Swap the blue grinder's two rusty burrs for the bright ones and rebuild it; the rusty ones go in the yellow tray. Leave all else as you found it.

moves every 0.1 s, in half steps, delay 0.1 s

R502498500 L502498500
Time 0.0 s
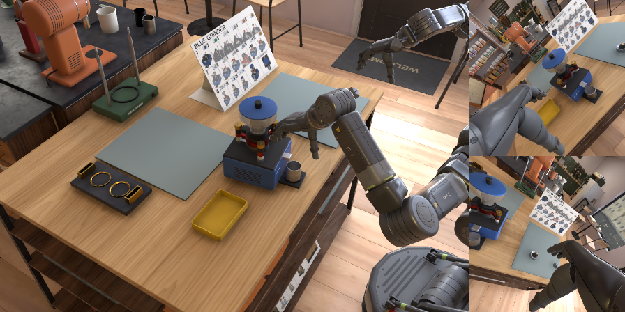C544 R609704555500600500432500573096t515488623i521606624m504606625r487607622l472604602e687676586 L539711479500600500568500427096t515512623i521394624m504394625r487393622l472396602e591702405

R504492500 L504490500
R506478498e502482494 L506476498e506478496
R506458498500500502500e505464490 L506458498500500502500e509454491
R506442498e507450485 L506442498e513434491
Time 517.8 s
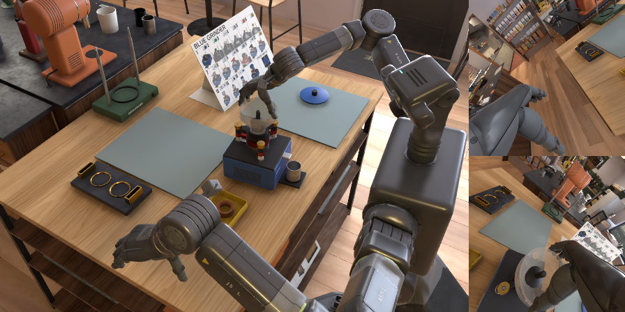C544 R515723537503600499423503564096t515479620i520609623m504608624r487603622l472602604e602670559 L457688371500600500589500454096t515512623i521394624m504394625r487393622l472396602e534672319

R500502504
R498496504
R498496502
hold
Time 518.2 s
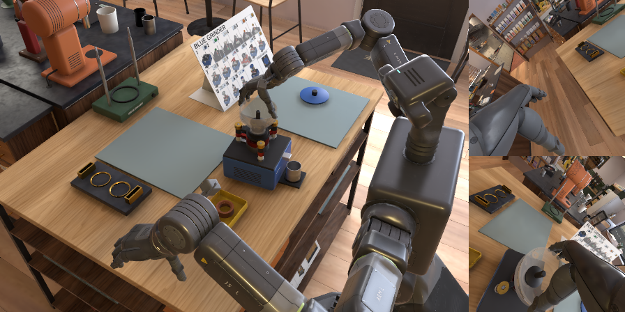C544 R515723537504600499423504564096t516480620i521609623m505608624r487603622l472602604e602669559 L457688371500600500589500454096t515512623i521394624m504394625r487393622l472396602e535673319

hold
R498472502
R498450502
R496436502e505474490
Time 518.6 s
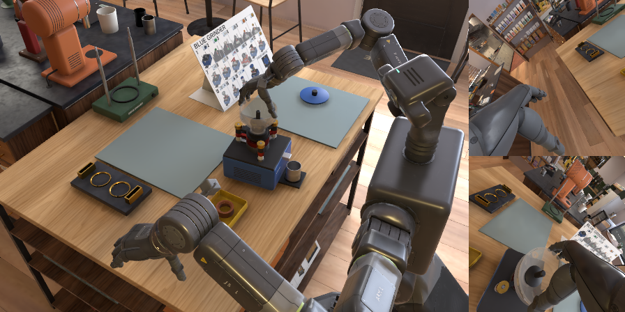C544 R514720538504600499423503564096t516493624i521603625m505605625r488601623l472602604e603668559 L456688372500600500589500454096t515512623i521394624m504394625r487393622l472396602e535673319

R504448498t501531501i499472503m500477499l500498501e505476490
R506476500t498484499i501499498m500489499r500487498l500489505
Rt498484499i501509498m500500499r500493498l499495503
Rt499481498i501517498m500512500r500503499l500499500
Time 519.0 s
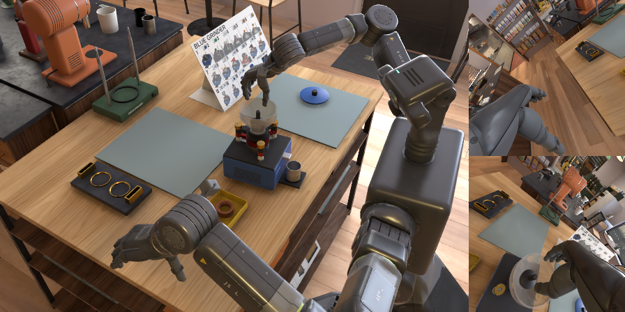C544 R514713537503600500423502564061t516508626i521583627m504586625r488591622l472596607e603665558 L456688371500600500589500454096t515512623i521394624m504394625r487393622l472396602e535673319

Rt500490498i500513499m500513500r500510500l500505498
hold
Rt500497500
Rt500497500i500503500m500502500r500502500l500501499
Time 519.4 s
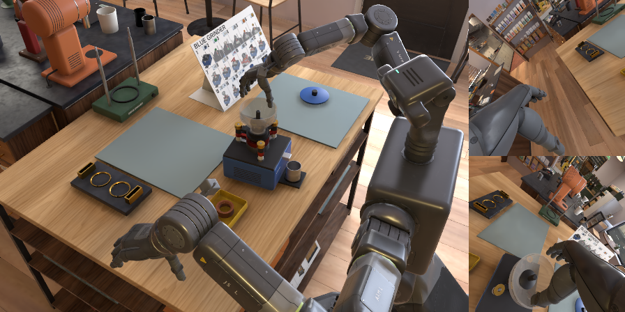C544 R514713538503600500423502564090t515494624i521599625m504599625r488600622l472600605e603665558 L456688371500600500589500454096t515512623i521394624m504394625r487393622l472396602e535673319

R504504498500498504500t500493499i500507499m500507500r500508500l500505497
R506506496500498506500t500488496i500512496m500512497r500513497l500509494
R506506496t500486493i500514492m500516493r500516493l500514490
Rt501484491i500514491m500517490r500515490l499515488
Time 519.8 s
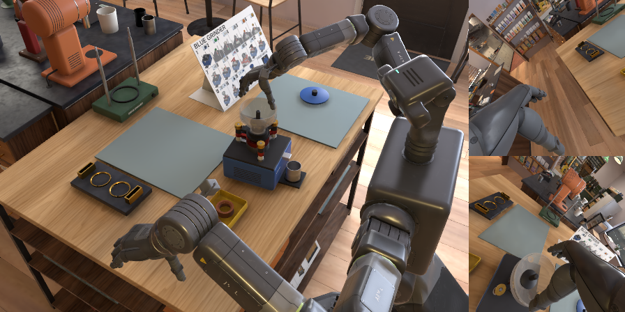C544 R515714537501600500423500563096t515483621i521611622m504612622r488613619l472609599e604666558 L456688371500600500589500454096t515512623i521394624m504394625r487393622l472396602e535673319

Rt499484489i500516488m500516489r500514489
Rt499489492r500510492l499508492
Rt500495495i500506495
hold
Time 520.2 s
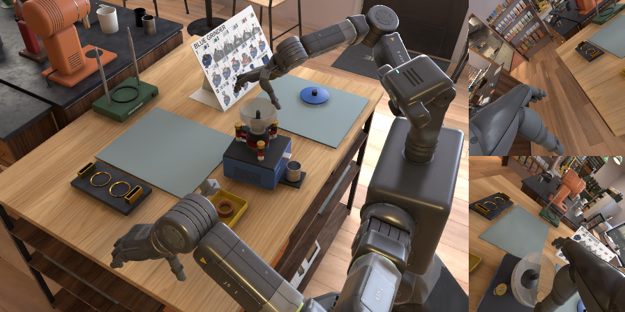C544 R515714537501600500423500563096t515467610i521626610m504627611r488627608l470622587e604666558 L456688371500600500589500454096t515512623i521394624m504394625r487393622l472396602e535673319

hold
R500498502500498502500
hold
R502500504500500500500
hold
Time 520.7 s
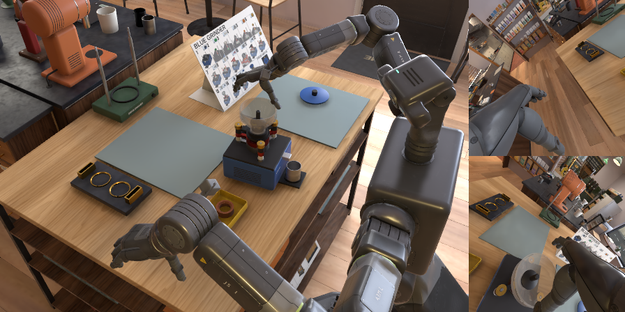C544 R515714537500600500422500563096t516467609i521627610m504628611r488628607l470622587e605666558 L456688371500600500589500454096t515512623i521394624m504394625r487393622l472396602e535673319

R502500502
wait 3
R502514502
R502530504
R502544504
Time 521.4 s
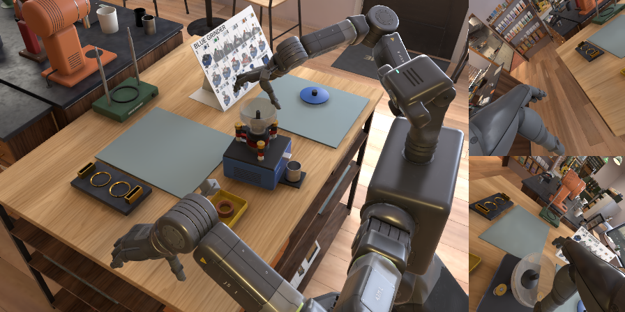C544 R515716537500600501422500563096t516467609i521627610m504628611r488628607l470622587e604668559 L456688371500600500589500454096t515512623i521394624m504394625r487393622l472396602e535673319

R502542504
R502536502
R502524502
R502512502
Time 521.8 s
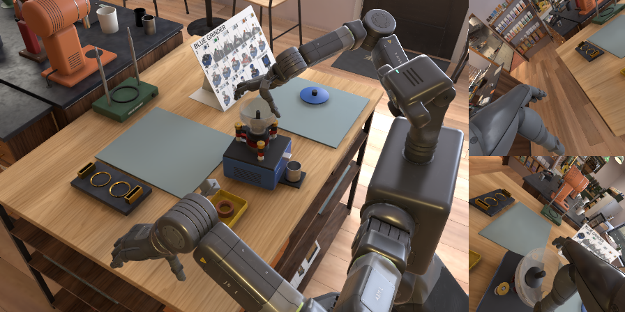C544 R515724537500600501422500563096t516467609i521627610m504628611r488628607l470622587e604670560 L456688371500600500589500454096t515512623i521394624m504394625r487393622l472396602e535673319

hold
hold
hold
Rt499506505i500494505m500493505r500494505l501496504
Rt499510508i500488509m500488509r500488509l502491509
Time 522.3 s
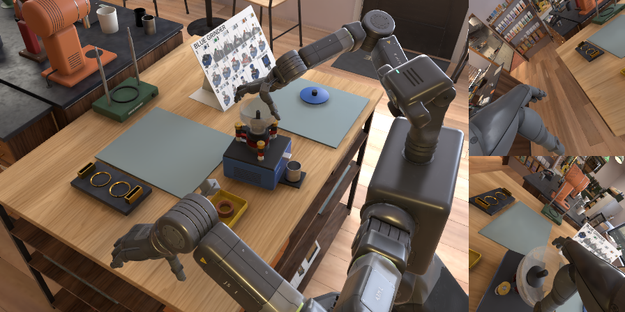C544 R515725537500600500422500563096t516467609i521627610m504628611r488628608l470622587e604671560 L456688371500600500589500454096t515512623i521394624m504394625r487393622l472396602e535673319

Rt500511507i500487509m500487509r500487509l501491509
Rt500508505i500487509m500487508r500487508l501491508
Rt501498500i500488507m500487506r500488506l500489508
Rt500492494i500496502m500488504r500489504l500490507
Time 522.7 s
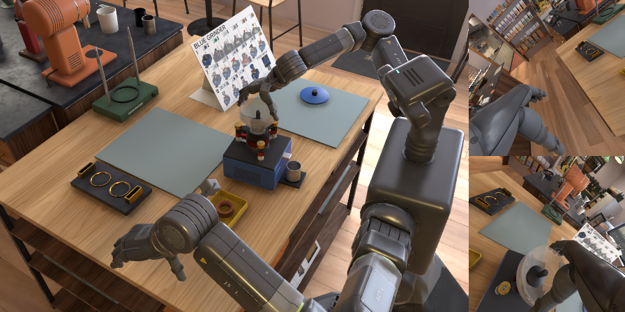C544 R515724537500600501422500563096t515476617i521614620m504612623r488611619l472611598e604671560 L456688371500600500589500454096t515512623i521394624m504394625r487393622l472396602e535673319

Rt500500499i500492503m500500499r500496502l500495503
Rt500517506i499485504m500496499
Rt501532512i499478505m500492500
R504502498498498500500t502534510i499476505m500489501
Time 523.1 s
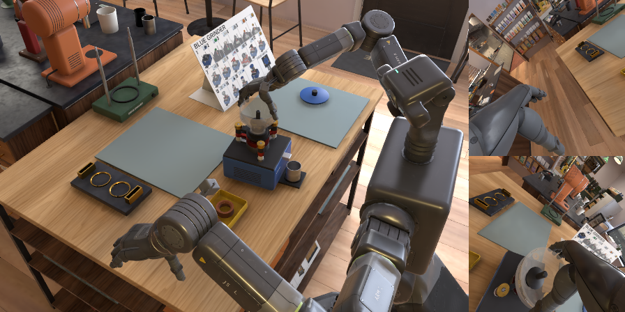C544 R514724537500600501422500563096t515478617i521609622m504608623r488605622l473601604e604671560 L456688371500600500589500454096t515512623i521394624m504394625r487393622l472396602e535673319

R504502500498500500500t502533508i499473506m500487502r500499500l499502499
Rt502534507m500486502r500497500l499501499
R502502500t501532506i499471506m500485502r500494501
R500500500i499469507m500483503r500493502
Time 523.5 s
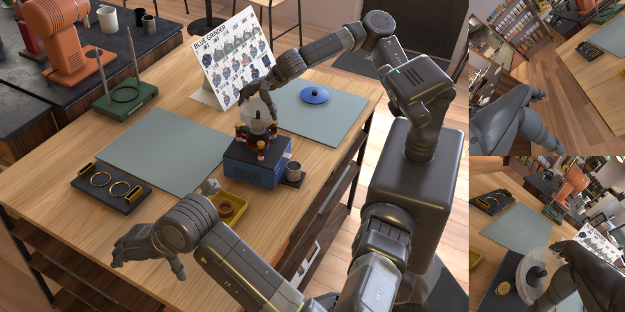C544 R515724537500600499422501563096t515481620i521611622m504609623r488605621l472599605e604671560 L456688371500600500589500454096t515512623i521394624m504394625r487393622l472396602e535673319

R500498500
R502496500
R502496500t500530506i499468507
hold
hold
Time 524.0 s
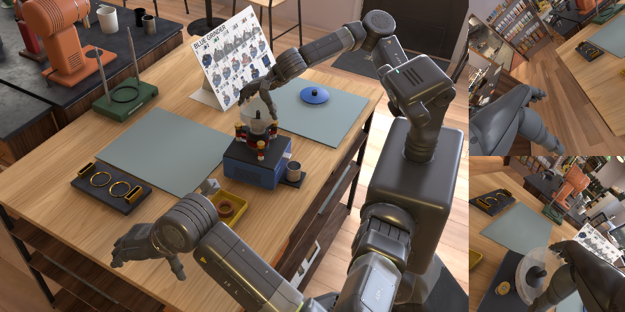C544 R515724537500600499422501563096t515480620i521611622m504609624r487604622l472598605e604671560 L456688371500600500589500454096t515512623i521394624m504394625r487393622l472396602e535673319

Rt500530505m500484501r501496501
hold
Rt500529505
R500494500
Rt499527505i499466507r500495501
R500492500
R500490500
Rt499526505i499466507r501494501
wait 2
Rt502513504i499483505m500492501r500497501l500502499
R502490500502500502500t500501500i499500500m500501500r499500500l500500501
Rt500499499i500501499m500501499r500501500l500501500e502490496
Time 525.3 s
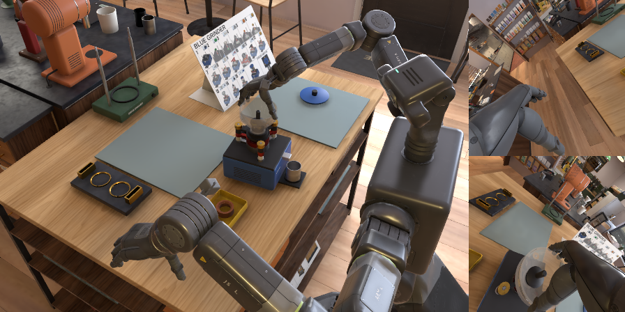C544 R515723537501600499422501563096t515480620i522611622m505609624r488605622l472599605e604671560 L456688372500600500589500454096t515512623i521394624m504394625r487393622l472396602e535673319

R502488498502502502500t500499499i500501499m500502499r500502499l500501499
R502482500t500498498i500503498m500502498r501503498l500503499
R502468502t500497498i500504498m500503498r500503498l500503499
R502454502t499495497i500507496m500508495r500510494l500509494
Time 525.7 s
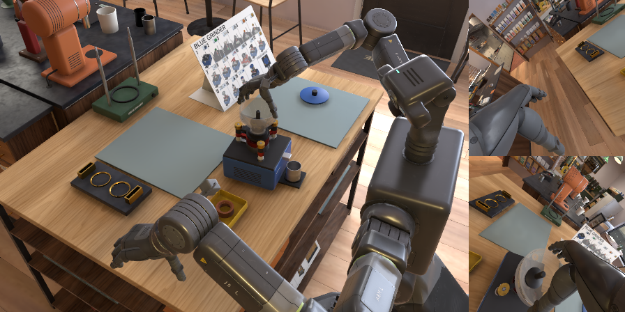C544 R514720537499600500422500563096t516477618i521614620m504612622r488607621l472601604e605668559 L456688371500600500589500454096t515512623i521394624m504394625r487393622l472396602e535673319

R504456502t499492494i500509492m500512491r500515491l500514490
R502468502i500508493r500512492l499517486
Rr500508494
hold
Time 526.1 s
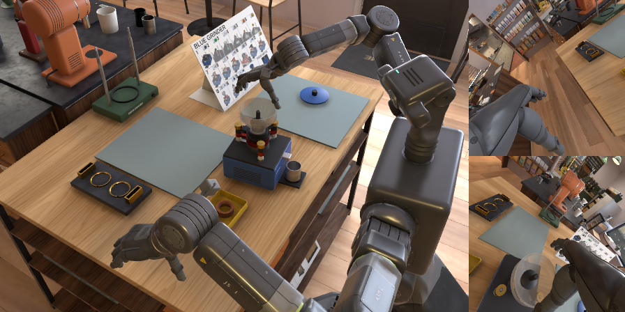C544 R515713537499600500423500563096t515469612i521623613m504623614r487622612l472616594e605666558 L456688371500600500589500454096t515512623i521394624m504394625r487393622l472396602e535673319

Rl499504496
hold
hold
hold
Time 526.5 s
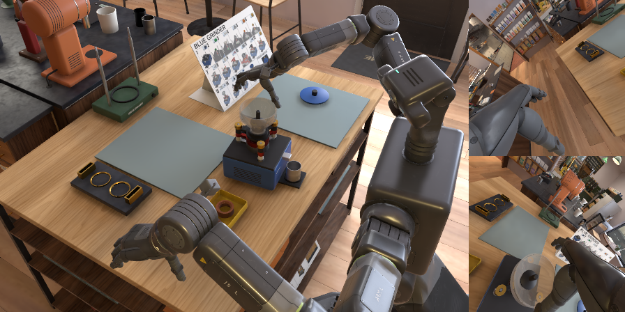C544 R515713537500600500423500563096t515469612i521624612m504624613r487624610l471619590e605667558 L456688371500600500589500454096t515512623i521394624m504394625r487393622l472396602e535673319

R502500502
hold
R502500502
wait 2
R518502525500506500500t500506503i500494504m500495504r500495504l501494506
R533508550500510500500t500511507i500489508m500489508r500489508l501489509e537510512
R549514577500516500500t500511507i500488508m500489508r500488508l500488509
